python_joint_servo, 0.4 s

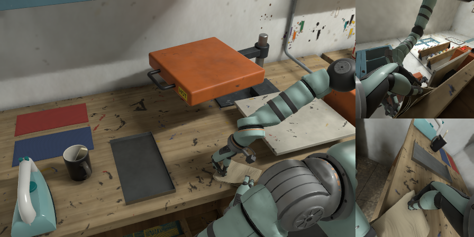R joints 101 1 -110 72 -105 36 -148, 403 180 16, -9 -15 -98, 49 85 -17, 0, tips 11 37 105, 17 42 105, 4 41 105. L joints 5 51 -61 105 32 59 -34, 332 121 23, 70 -64 -31, -23 21 -95, 0, tips 12 -31 106, 17 -43 106, 3 -43 107. Torso joints 299. Camera -271 556 832, 75 -24 -61, -32 -95 -1
right.servo_j([1.766, 0.024, -1.927, 1.262, -1.837, 0.626, -2.580])
right.gripper.move(0.000)
right.move_thumb(0.011, 0.037, 0.105)
right.move_index(0.017, 0.042, 0.105)
right.move_middle(0.004, 0.041, 0.105)
left.servo_j([0.096, 0.891, -1.065, 1.836, 0.550, 1.024, -0.601])
left.gripper.move(0.000)
left.move_thumb(0.012, -0.031, 0.106)
left.move_index(0.017, -0.043, 0.106)
left.move_middle(0.003, -0.043, 0.107)
torso.move(0.299)

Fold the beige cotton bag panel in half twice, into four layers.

right.servo_j([1.774, 0.039, -1.939, 1.309, -1.879, 0.617, -2.519])
right.move_thumb(0.014, 0.054, 0.099)
right.move_index(0.017, 0.030, 0.101)
right.move_middle(0.004, 0.037, 0.103)
left.servo_j([0.096, 0.894, -1.064, 1.838, 0.551, 1.024, -0.600])
left.move_thumb(0.013, -0.045, 0.101)
left.move_index(0.017, -0.034, 0.102)
left.move_middle(0.004, -0.037, 0.104)
